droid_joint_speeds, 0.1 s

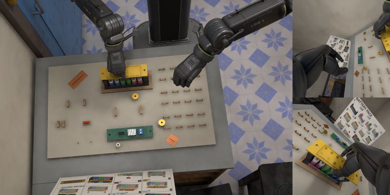R joints -4 37 -21 122 12 -68 37, 428 -220 121, 1 2 -100, 100 0 1, 30, tips 13 9 104, 13 65 105, 5 37 53, -9 35 47, -18 35 43. L joints 77 32 -90 102 57 -40 21, 542 -19 282, 19 -11 -98, -52 83 -20, 11, tips 12 -23 105, 13 -56 106, 5 -37 62, -8 -34 55, -18 -33 50. Torso joints 924. Base. Camera 960 -101 1364, -32 -3 -95, 7 100 -6

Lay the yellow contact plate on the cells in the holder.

[-0.01, -0.01, -0.01, -0.05, -0.01, 0.05, -0.01, 0.82, 0.000, 0.000, 0.000, 0.000, 0.000, 0.000, 0.000, 0.000, 0.000, 0.000, 0.000, 0.000, 0.000, 0.000, 0.000, 0.00, 0.00, 0.00, 0.00, 0.00, 0.00, 0.00, 0.86, 0.000, 0.000, 0.000, 0.000, 0.000, 0.000, 0.000, 0.000, 0.000, 0.000, 0.000, 0.000, 0.000, 0.000, 0.000, 0.000, 0.000, 0.000, 0.00]
